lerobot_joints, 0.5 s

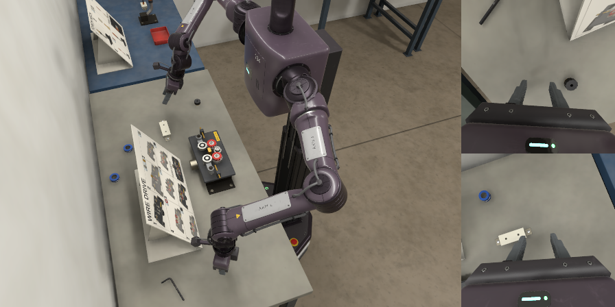R joints 92 88 -123 126 -44 -36 -50, 402 -353 121, 43 -11 -90, -25 -97 0, 51. L joints 66 77 -95 94 -62 -7 -106, 398 440 53, 1 0 -100, -52 -86 -1, 46. Torso joints 887. Base. Camera 538 904 1224, -21 -60 -77, -94 34 0
{"right_j1.pos": 92.5, "right_j2.pos": 87.7, "right_j3.pos": -122.9, "right_j4.pos": 126.5, "right_j5.pos": -43.8, "right_j6.pos": -36.1, "right_j7.pos": -50.1, "right_grip.pos": 46, "left_j1.pos": 66.3, "left_j2.pos": 76.7, "left_j3.pos": -94.9, "left_j4.pos": 93.7, "left_j5.pos": -61.7, "left_j6.pos": -7.2, "left_j7.pos": -105.8, "left_grip.pos": 42, "t1.pos": 887.1, "forward.pos": 0.0, "left.pos": 0.0, "turn_left.pos": 0.0}

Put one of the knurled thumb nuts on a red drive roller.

{"right_j1.pos": 92.5, "right_j2.pos": 87.5, "right_j3.pos": -122.9, "right_j4.pos": 126.4, "right_j5.pos": -43.9, "right_j6.pos": -36.1, "right_j7.pos": -50.0, "right_grip.pos": 46, "left_j1.pos": 61.9, "left_j2.pos": 78.6, "left_j3.pos": -94.2, "left_j4.pos": 108.6, "left_j5.pos": -60.5, "left_j6.pos": -14.9, "left_j7.pos": -77.7, "left_grip.pos": 42, "t1.pos": 887.1, "forward.pos": 0.0, "left.pos": 0.0, "turn_left.pos": 0.0}
